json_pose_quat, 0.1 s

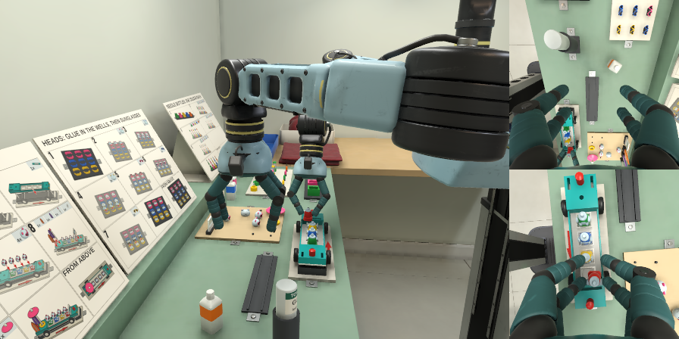R 358 -66 88, 2 34 -94, 100 -6 0, 20, tips 18 -19 131, 19 16 130, -19 20 131, -19 -20 131. L 453 258 202, 0 0 -100, 100 2 0, 69, tips 19 43 131, 19 -43 131, -19 -43 131, -19 43 131. Base. Camera 345 814 450, 16 -95 -28, -99 -16 -1
{"right": {"position": [0.358, -0.066, 0.088], "rotation": [0.119, -0.716, -0.675, -0.128], "gripper": 0.020, "thumb": [0.018, -0.019, 0.131], "index": [0.019, 0.016, 0.130], "middle": [-0.019, 0.020, 0.131], "ring": [-0.019, -0.020, 0.131]}, "left": {"position": [0.453, 0.258, 0.202], "rotation": [0.001, 0.700, 0.714, -0.001], "gripper": 0.069, "thumb": [0.019, 0.043, 0.131], "index": [0.019, -0.043, 0.131], "middle": [-0.019, -0.043, 0.131], "ring": [-0.019, 0.043, 0.131]}, "base": [0.000, 0.000, 0.000]}

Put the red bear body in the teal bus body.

{"right": {"position": [0.346, -0.066, 0.080], "rotation": [0.125, -0.696, -0.696, -0.123], "thumb": [0.018, -0.020, 0.131], "index": [0.019, 0.017, 0.130], "middle": [-0.019, 0.018, 0.130], "ring": [-0.019, -0.017, 0.130]}, "left": {"rotation": [0.000, 0.700, 0.714, -0.001], "gripper": 0.070, "index": [0.019, -0.042, 0.131]}}
